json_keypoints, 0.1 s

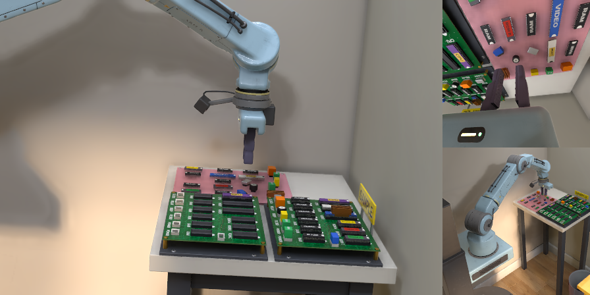R 703 185 72, 0 0 -100, -2 100 0, 21. Camera 630 -1143 416, 2 97 -24, 100 0 6
{"arm": {"points": [703.2, 185.5, 192.1, 703.3, 164.5, 72.1, 702.5, 205.8, 72.0]}}

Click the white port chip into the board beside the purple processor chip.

{"arm": {"points": [713.4, 238.9, 182.9, 714.1, 217.5, 62.9, 712.9, 260.0, 62.9]}}
